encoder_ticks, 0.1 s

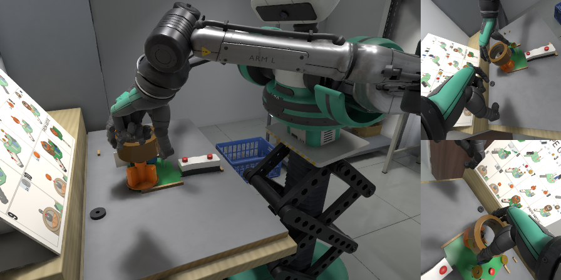R joints 127 30 -110 105 82 -55 56, 528 10 156, -1 0 -100, 91 42 -1, 96, tips 15 -11 123, 22 107 124, 4 107 125, -13 105 122, -28 101 104. L joints 129 59 -109 94 128 -66 -40, 527 200 212, 1 -1 -100, -35 94 -1, 37, tips 15 -11 113, 15 -83 114, 7 -44 74, -10 -40 66, -21 -39 60. Torso joints 212. Base. Camera 587 643 440, -33 -84 -43, -93 36 -1
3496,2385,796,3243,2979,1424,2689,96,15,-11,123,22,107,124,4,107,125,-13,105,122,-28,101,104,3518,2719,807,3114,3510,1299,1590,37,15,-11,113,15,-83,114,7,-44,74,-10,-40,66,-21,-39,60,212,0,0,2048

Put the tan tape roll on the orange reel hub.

3467,2367,774,3241,2927,1453,2728,88,14,19,127,21,90,128,4,97,125,-12,99,123,-28,101,104,3518,2719,807,3115,3510,1300,1590,37,14,-11,113,15,-83,114,7,-44,75,-10,-40,65,-21,-39,59,212,0,0,2048
